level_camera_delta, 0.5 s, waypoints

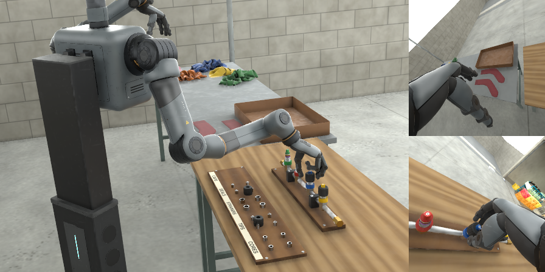R 312 738 1615, -1 100 -2, 98 0 -17, 39, tips 17 18 124, 26 74 125, 6 74 125, -13 40 67. L -217 310 2186, 0 100 0, -61 0 -79, 96, tips 17 13 122, 29 -106 123, 6 -107 125, -18 -107 121. Base. Camera 841, -2 34 94, 100 7 0

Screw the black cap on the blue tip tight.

R500499499501383501499t500499500i500500500m500500500r500500500 L500500500500500500500 B500500500
